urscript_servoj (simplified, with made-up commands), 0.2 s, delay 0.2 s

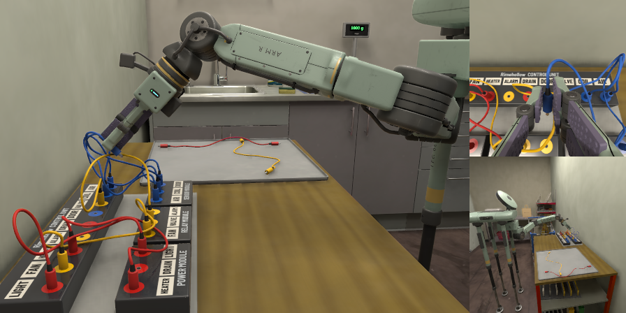R joints -60 102 76 87 100 66 -31, 919 146 187, 69 0 -73, 0 -100 0, 13. Torso joints 611. Base. Camera 768 894 357, -9 -96 -27, -100 9 0
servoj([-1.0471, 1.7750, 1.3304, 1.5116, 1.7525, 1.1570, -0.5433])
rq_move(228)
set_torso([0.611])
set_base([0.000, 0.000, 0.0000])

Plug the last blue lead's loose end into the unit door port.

servoj([-1.0315, 1.6515, 1.4448, 1.5290, 1.9191, 1.0099, -0.6062])
rq_move(231)
